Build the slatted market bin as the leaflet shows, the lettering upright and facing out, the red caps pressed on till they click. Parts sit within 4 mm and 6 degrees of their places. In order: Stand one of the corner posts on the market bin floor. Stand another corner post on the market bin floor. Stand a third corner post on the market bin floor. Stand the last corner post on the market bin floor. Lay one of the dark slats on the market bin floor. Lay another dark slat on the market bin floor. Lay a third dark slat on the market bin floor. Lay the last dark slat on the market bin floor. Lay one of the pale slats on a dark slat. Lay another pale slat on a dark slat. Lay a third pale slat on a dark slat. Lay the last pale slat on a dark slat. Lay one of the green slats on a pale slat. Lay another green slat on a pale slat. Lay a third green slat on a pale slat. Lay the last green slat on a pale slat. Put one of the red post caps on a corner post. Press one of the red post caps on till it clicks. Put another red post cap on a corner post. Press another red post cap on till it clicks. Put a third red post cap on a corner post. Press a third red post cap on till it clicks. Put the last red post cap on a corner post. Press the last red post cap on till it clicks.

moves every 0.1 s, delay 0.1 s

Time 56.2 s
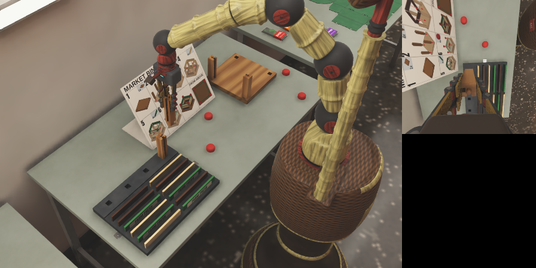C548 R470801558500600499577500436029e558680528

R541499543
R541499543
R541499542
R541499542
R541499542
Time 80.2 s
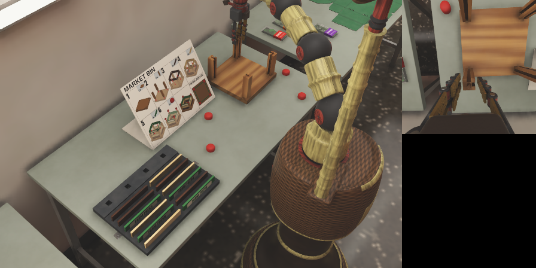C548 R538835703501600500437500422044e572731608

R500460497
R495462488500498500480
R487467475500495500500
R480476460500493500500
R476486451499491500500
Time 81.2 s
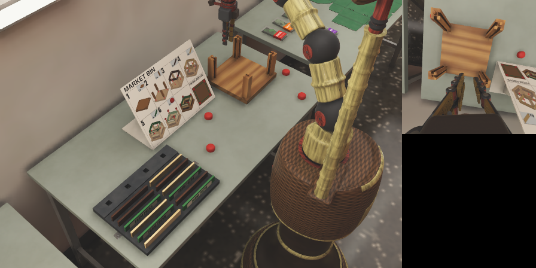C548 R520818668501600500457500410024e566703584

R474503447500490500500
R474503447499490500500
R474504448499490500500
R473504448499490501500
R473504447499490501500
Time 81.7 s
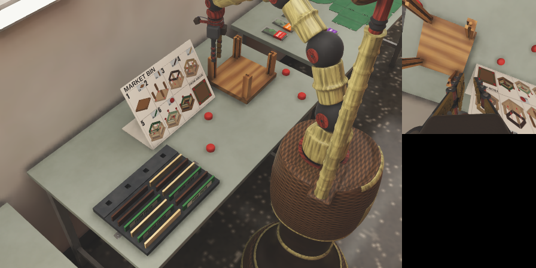C548 R505822638501600500476501403024e561696570

R473504447499490500500
R473503447499490500500
R473503448499490500500
R474504448499489501500
R474504448500489501500
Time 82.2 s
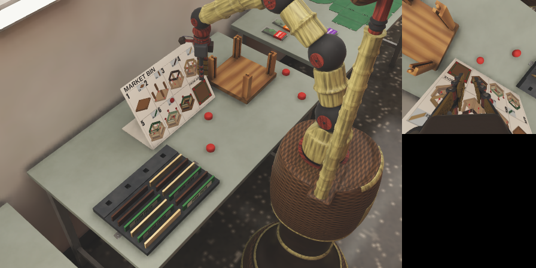C548 R491824612501600500495500400024e555692558

R474504447500490501500
R474504448499490500500
R474504448499490500500
R474504449499490501500
R474504448499490501500
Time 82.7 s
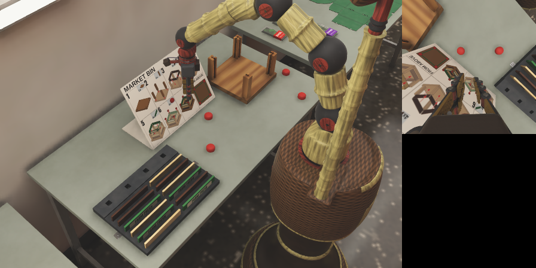C548 R477827585501600501513500401024e549691546

R474504449499490501500
R474504449499490500500
R474504449499490500500
R474504449499490501500
R475504449499489501500
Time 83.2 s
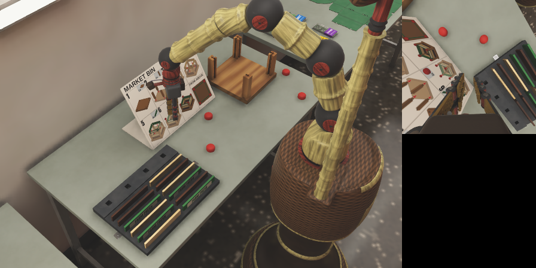C548 R463830558501600500530500405024e541693534

R475503449499489501500
R474503449499490501500
R474504449499490501500
R474504449499490501500
R475504449499490500500
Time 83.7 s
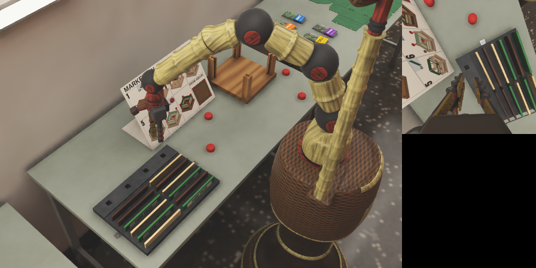C548 R451833534501600500546500411024e533698522

R474503449500490501500
R474504449500490501500
R475504449499490501500
R475504450499490501500
R475505450499490501500
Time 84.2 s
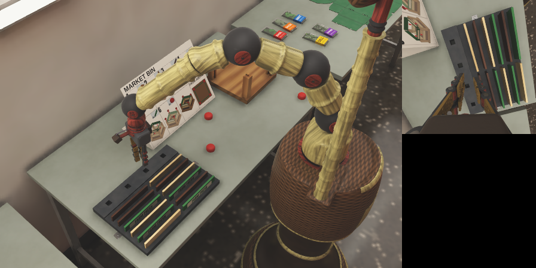C548 R435836505500600501563500422024e524705510

R475506450499490501500
R476508452499490500500
R478511455499491500500
R481516461499492501500
R485520468500493501500
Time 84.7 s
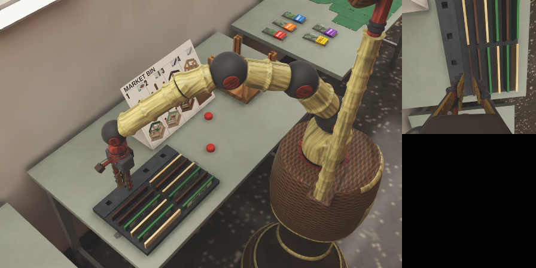C548 R423843482501600500574500433024e514718498

R490521478500495501500
R495520488
R498516497
R500511500499500501500
R502505500
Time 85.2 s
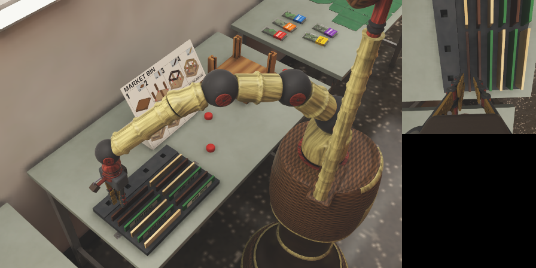C548 R421852477500600500577500436024e510727494

R502501500
hold
hold
R502498501
hold
hold
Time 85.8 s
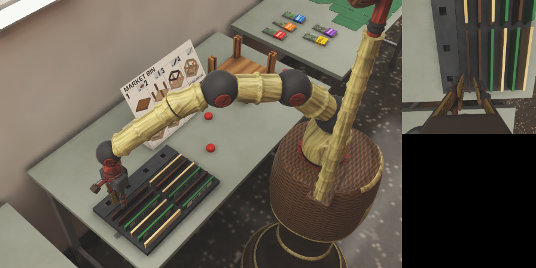C548 R421853477500600500577500436024e510727494

hold
hold
R502498502
hold
R502498502
R502498501
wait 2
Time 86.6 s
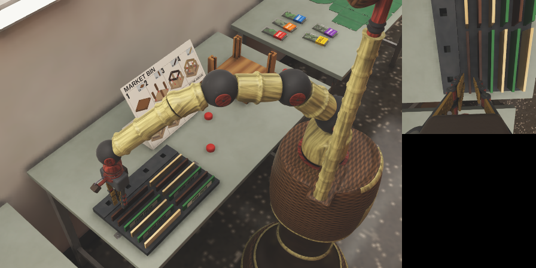C548 R421853478500600500577500436024e510727494

R502503500
R502509500
R503515500
R502516500
R502515500500500500500
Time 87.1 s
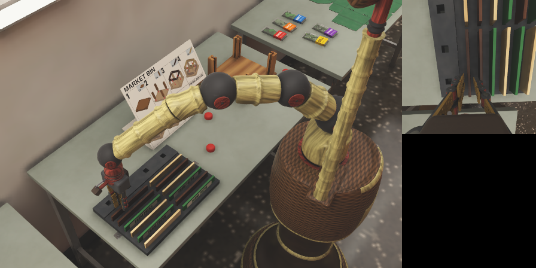C548 R421859478500600500577500436024e508730494

R502512500
R501506500
hold
hold
R502497501500500500476
hold
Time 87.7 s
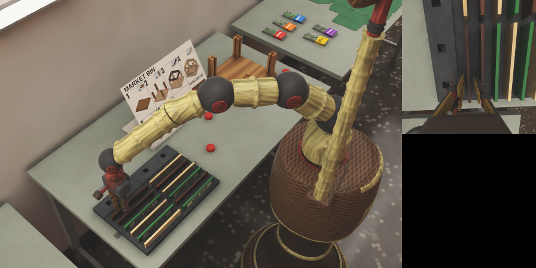C548 R421863478500600500577500436024e507733494

hold
R501498500
hold
hold
hold
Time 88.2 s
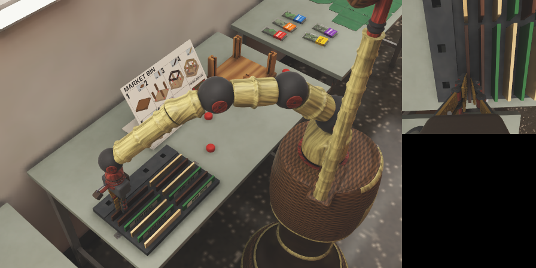C548 R421863478501600500577500436008e507733494

hold
hold
hold
hold
R502490500
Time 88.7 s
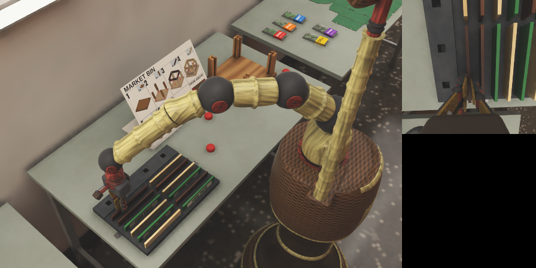C548 R421863478501600500577500436007e507733494

R502479500
R501469500
R502466501
R506465510
R511463521
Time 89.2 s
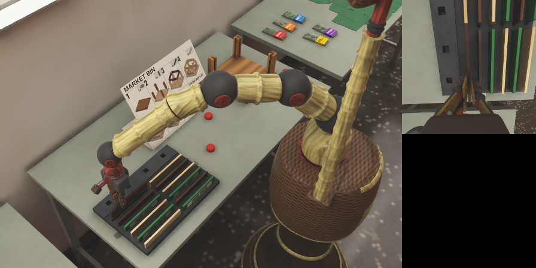C548 R422849479500600500577500436007e511724495

R518466535
R523471544
R526479550
R526484552
R526488553500499500500
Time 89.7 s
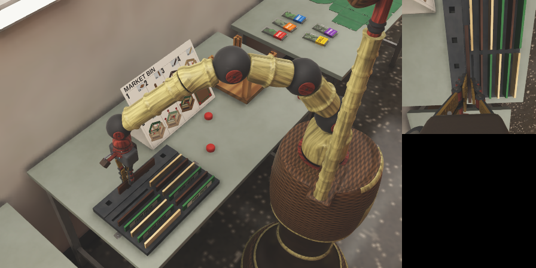C548 R432837501500600499576500436007e521709507

R527489553
R527489553
R527489553
R527490553
R527490553
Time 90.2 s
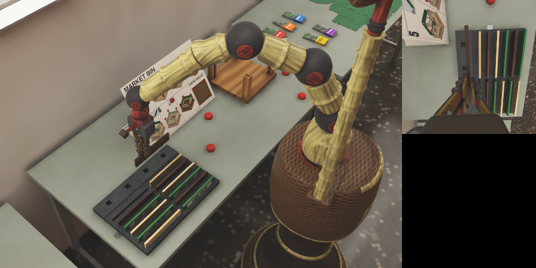C548 R445832528499600499577500436007e530699520

R527490553
R527490554500500500500
R527490554
R527489553
R527490553
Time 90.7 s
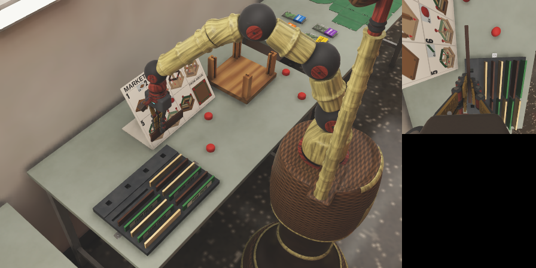C548 R459828555499600498577500436007e539694532

R526490553
R526490553
R527489553
R527489553
R527490553
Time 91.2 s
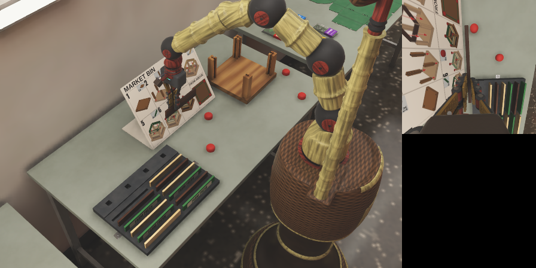C548 R471823582499600498577499436007e547691544

R527490553500500500500
R527491553
R527490553
R527490553501500500500
R527489553
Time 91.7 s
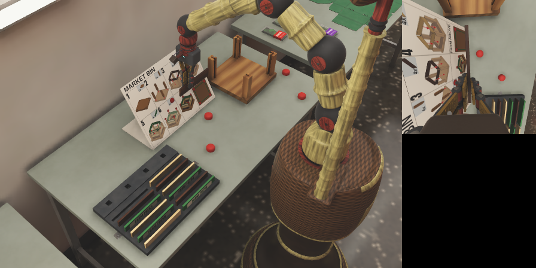C548 R483820607499600497577499436007e554691555

R527490553
R527490552
R526490552
R526490552500500501500
R526490552
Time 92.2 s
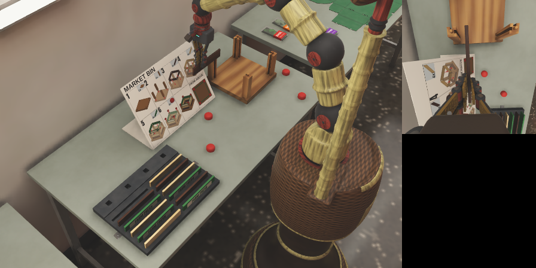C548 R496815635498600497577500436007e559695568

R527491552
R527491551
R526495550
R524498549501499500500
R522504543
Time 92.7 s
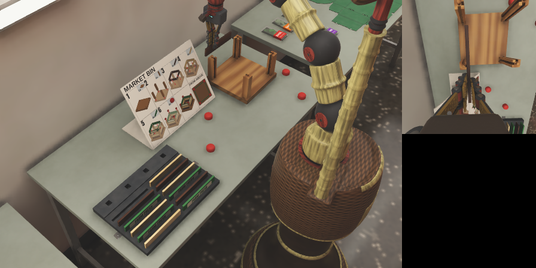C548 R511812664497600496577500437007e563703583

R519510536
R513515524
R507517512
R503515503
R501510499
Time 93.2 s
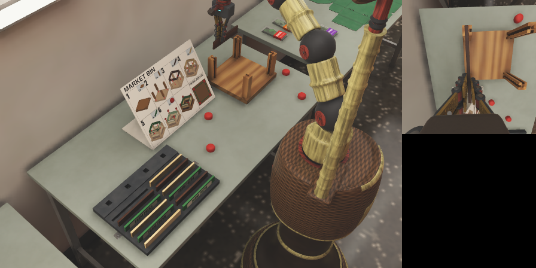C548 R516819677497600496578500437007e564711592

R501505498
hold
hold
hold
hold
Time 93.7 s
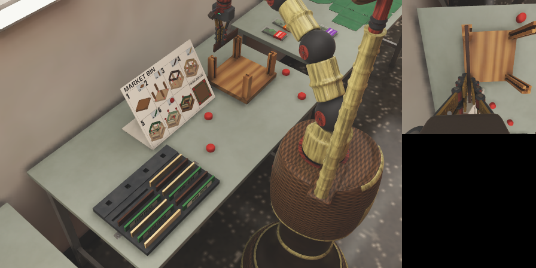C548 R516822676497600497578500437007e564712592

hold
hold
R499498497
hold
R499498497
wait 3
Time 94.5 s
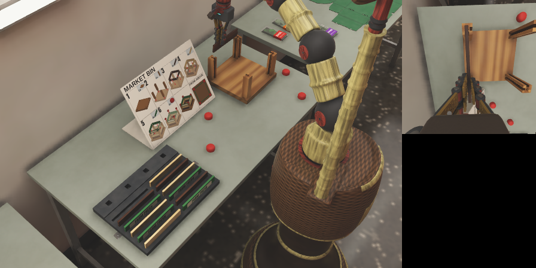C548 R516822676497600497578500437007e564712592

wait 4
R501502498
R502505499500500499500
R502507499
R500505499
R500504498
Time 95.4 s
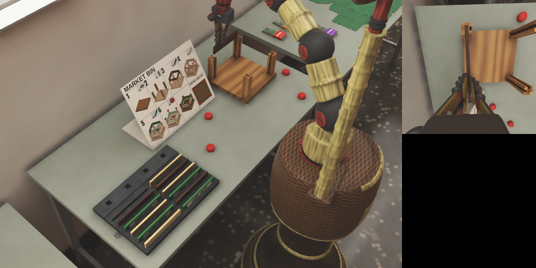C548 R516825676498600497578499437007e563714593

R501503498
R501503499
R501503500
R501503500
R501503499
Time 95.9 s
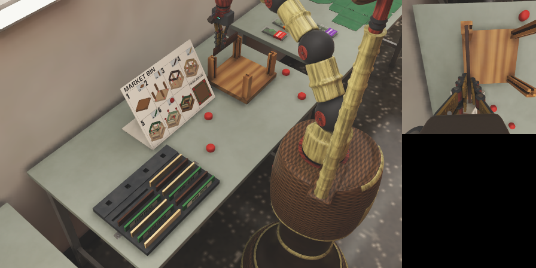C548 R516828677498600497578499437007e563715593

R501503498
R501503497
R500501498
hold
hold
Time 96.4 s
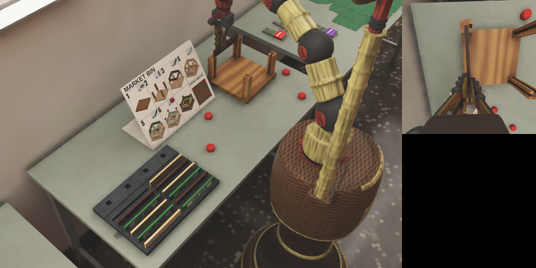C548 R516830676498600497578499437007e563716594

R501498498
R501499498
R500507497502500499500
R499518497503500498500
R499529497
R500534498501500499500
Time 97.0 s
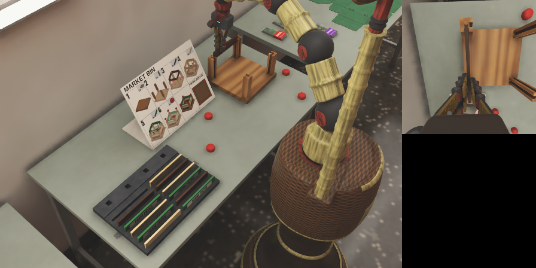C548 R516837676500600499578499437007e561719594

R501536499
R501536499
R501532498501500500500
R501527498
R500518498
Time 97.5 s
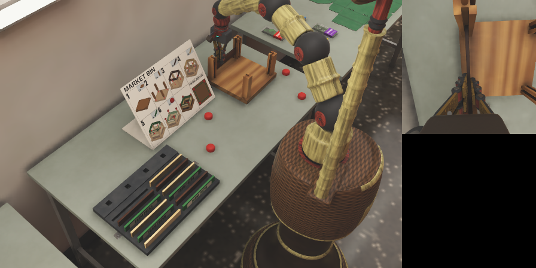C548 R516855676501600499578499437007e559728598

R500510498500500500513
hold
hold
hold
R501499499
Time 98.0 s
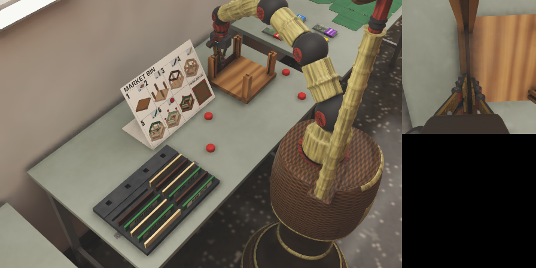C548 R516858676501600499578499437008e558730599

hold
hold
hold
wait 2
R500486498
R501474498
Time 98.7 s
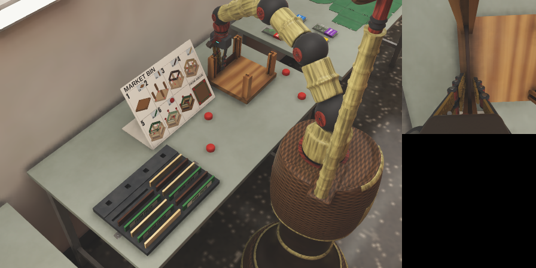C548 R516857676501600499578499437020e559730599

R500461499
R501457498
R500449499
R501445498500500500500
R500445497500499500500
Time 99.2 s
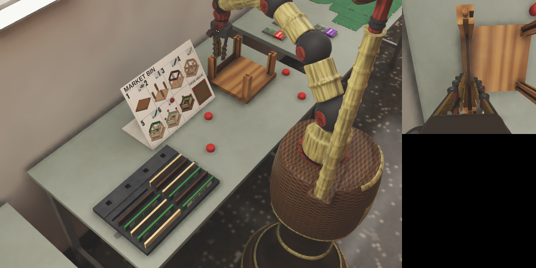C548 R516835676500600500578500437020e562717593

R499450493500497500504
R493461480500491500500
R487472465499485500500
R481484452499479499500
R479492448500476499500
